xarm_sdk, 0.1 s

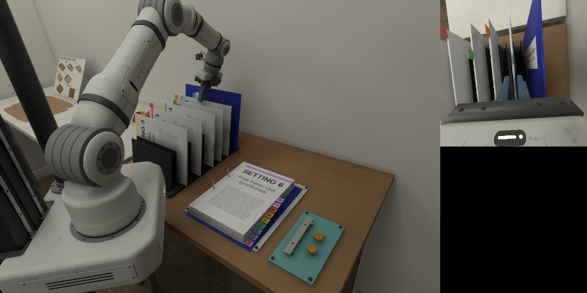R 326 611 217, -38 11 -92, 72 66 -21, 15. Base. Camera 280 -510 609, 8 87 -49, 99 -14 -8
arm.set_servo_cartesian([326.2, 611.4, 216.6, -166.9, -19.4, 128.2])
arm.set_gripper_position(113)
base.move(0.0, 0.0, 0.0)

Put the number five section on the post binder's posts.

arm.set_servo_cartesian([323.4, 609.3, 201.1, -167.0, -19.4, 128.2])
base.move(0.3, 0.0, 0.0)
